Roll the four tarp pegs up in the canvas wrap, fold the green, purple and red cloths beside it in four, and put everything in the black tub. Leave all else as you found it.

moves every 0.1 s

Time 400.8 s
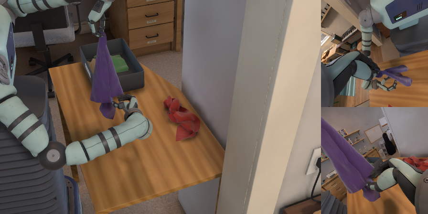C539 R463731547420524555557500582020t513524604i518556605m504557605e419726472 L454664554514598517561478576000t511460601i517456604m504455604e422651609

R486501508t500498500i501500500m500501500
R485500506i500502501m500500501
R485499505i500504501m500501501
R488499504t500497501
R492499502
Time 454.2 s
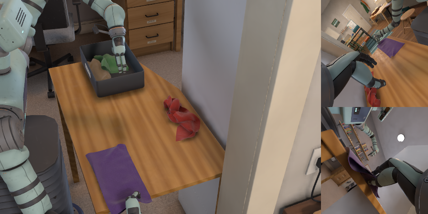C539 R483765462510552585482417553000t513532605i519542605m501541606e417762434 L465714577503600491470509595049t512491605i518430605m504430605e398640627

R498485503499500499500
R498485504498500499500
R498485504
R498486505499500499500
R498486506497500498500
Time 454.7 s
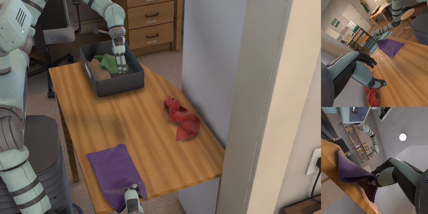C539 R483758464511555583481419556000t513532605i519542606m501541606e417762433 L465714577503600491470509595049t512491605i518430605m504430605e398640627

R497485506496500498500
R496485507495500498500
R496486508495500498500
R495486509495500498500
R495486510495500498500
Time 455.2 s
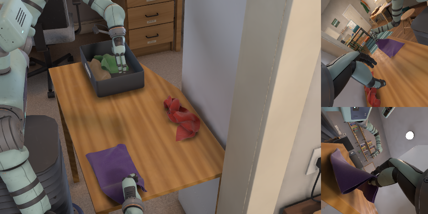C539 R481751468513562577478426563000t513532605i519542606m501541606e416762433 L465714577503600491470509595049t512491605i518430605m504430605e398640627

R494487510495500498500
R494488510495500498500
R494489511494500497500
R495489511493500497500
R495489512492500497500
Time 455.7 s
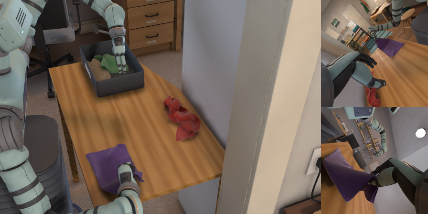C539 R479746473516569571475434571000t513532605i519542606m501541606e417762434 L465714577503600491470509595049t512491605i518430605m504430605e398640627

R494490512492500497500
R493491512493500497500
R493491513493500497500
R493491514492499497500
R494492513493499497500
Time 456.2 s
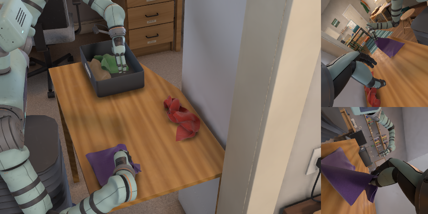C539 R476742480520579558471448580000t513532605i519542606m501541606e419761433 L465714577503600491470509595049t512491605i518430605m504430605e398640627

R496495508496500498500
Re502501505
hold
hold
hold
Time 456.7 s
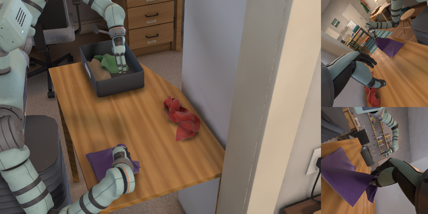C539 R475741482522581555470452582000t513532605i519542606m501541606e420761434 L465714577503600491470509595049t512491605i518430605m504430605e398640627

R496496506495500498500
R494494512490500496500
R493494515488500495500
R493494515487500495500m503491495
R493495515488500495500
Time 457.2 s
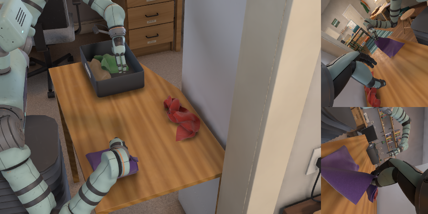C539 R473739487527587540468469589000t513532605i519542606m502541606e424759433 L465714577503600491470509595049t512491605i518430605m504430605e398640627

R493497514488500495500e513494502
R492498515488500495500e514494503
R492498516488500495500e515492502
R492499516488500496500e516490502
R492500516488500495500
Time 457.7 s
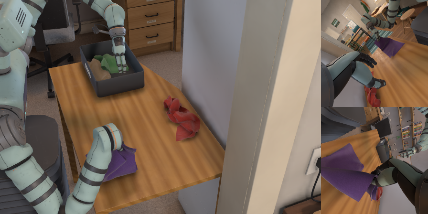C539 R470739495536591519466493594000t513533605i519542606m503540606e431754433 L465714577503600491470509595049t512491605i518430605m504430605e398640627

R492502517487500495500
R492504518487500495500
R492506517487499495500
R492506517487499495500e519489510
R492506516487500495500e519488512
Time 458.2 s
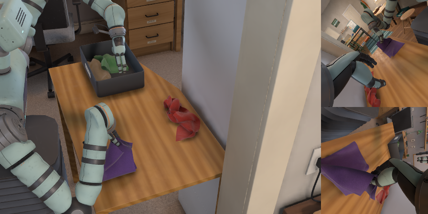C539 R466742503544590498466518592000t513533605i519542606m503540606e442747436 L465714577503600491470509595049t512491605i518430605m504430605e398640627

R493507515488500495500
R494507513490500496500
R494507511492500497500
R494507510494500498500
R495508510494500498500
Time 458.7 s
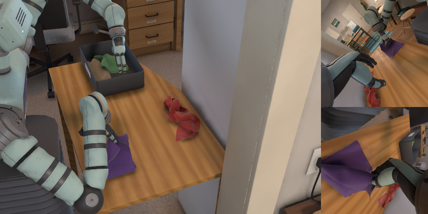C539 R463747511551584480469540586000t513533605i519542606m503540606e450741442 L465714577503600491470509595049t512491605i518430605m504430605e398640627

R495509509493500497500
R495508508494500497500
R497504505
R498501501499499500500
R499499499
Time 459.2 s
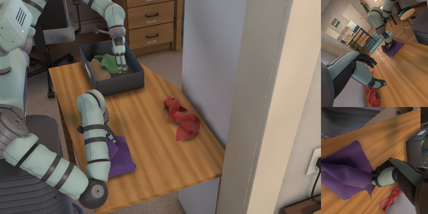C539 R462751514554579473471548582000t513533605i519543606m503540606e452740446 L465714578503600491470509595049t512491605i518430605m504430605e398640627

hold
hold
hold
hold
R499498499
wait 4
R497506504497500499500
R495513509495500498500e505497510
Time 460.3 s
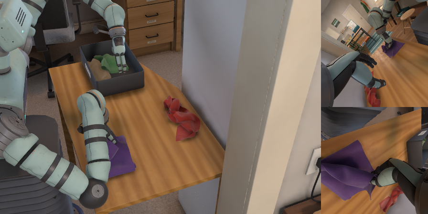C539 R462752514554579471470550581000t513533605i519543606m503540606e452740447 L465714577503600491470509595049t512491605i518430605m504430605e398640627

R495514510494500497500e508492510
R496512509494500497500
R496510506496500498500
R496510504498500499500
R497509503498500499500
